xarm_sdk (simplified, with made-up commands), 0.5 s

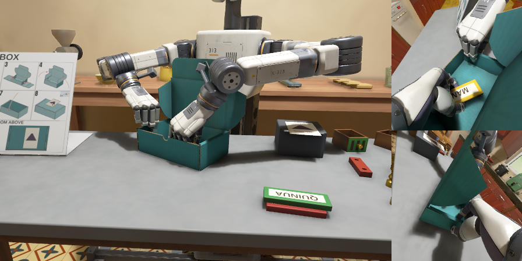R 574 -29 46, 3 10 -99, 29 95 11, 0, tips 16 35 124, 17 54 126, 7 45 63, -10 43 56, -22 41 51. L 571 92 31, -37 -17 -91, -77 61 19, 27, tips 15 -17 125, 15 -72 125, 6 -45 62, -10 -43 56, -22 -42 51. Base. Camera 1151 444 287, -83 -46 -31, -49 87 1
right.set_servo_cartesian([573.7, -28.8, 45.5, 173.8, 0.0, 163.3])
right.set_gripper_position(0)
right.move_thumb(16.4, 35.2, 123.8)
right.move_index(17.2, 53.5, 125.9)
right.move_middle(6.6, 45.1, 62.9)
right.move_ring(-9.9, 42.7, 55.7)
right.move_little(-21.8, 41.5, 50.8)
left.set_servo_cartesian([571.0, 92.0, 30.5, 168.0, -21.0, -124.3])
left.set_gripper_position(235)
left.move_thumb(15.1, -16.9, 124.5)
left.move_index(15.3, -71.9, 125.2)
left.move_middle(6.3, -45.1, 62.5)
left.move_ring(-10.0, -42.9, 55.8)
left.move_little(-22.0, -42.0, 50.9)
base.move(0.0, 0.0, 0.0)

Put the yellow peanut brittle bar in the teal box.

right.set_servo_cartesian([573.9, -29.4, 40.6, 174.1, -0.2, 163.3])
right.move_thumb(21.7, 56.4, 115.7)
right.move_index(20.3, 30.6, 115.5)
right.move_middle(6.6, 45.1, 62.8)
right.move_ring(-10.1, 42.5, 55.7)
right.move_little(-21.4, 41.5, 50.9)
left.set_servo_cartesian([571.5, 92.1, 23.8, 168.0, -20.9, -124.3])
left.set_gripper_position(110)
left.move_thumb(14.1, -16.9, 124.5)
left.move_index(15.3, -70.9, 125.2)
left.move_middle(6.3, -44.3, 63.0)
left.move_ring(-10.1, -43.1, 55.7)
left.move_little(-21.7, -42.0, 50.8)
